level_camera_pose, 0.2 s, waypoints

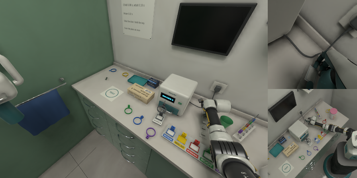R 540 658 507, 1 100 1, 50 -1 86, 22, tips 17 21 107, 17 72 108, 7 44 70, -10 40 62, -21 40 56. Base. Camera 669, 0 64 77, 100 0 0
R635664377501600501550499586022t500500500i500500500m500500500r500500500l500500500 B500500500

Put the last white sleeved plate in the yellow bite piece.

R635662377501600501550499586007t500503499i501496499m500500498r500500498l500501498
